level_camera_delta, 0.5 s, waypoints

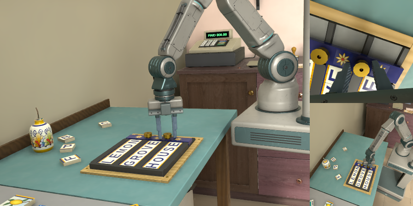R 12 358 1083, 0 100 0, 100 0 1, 37. Base. Camera 398, -2 22 97, 100 8 0

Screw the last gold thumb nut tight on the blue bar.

R500501501500501500463 B500500500
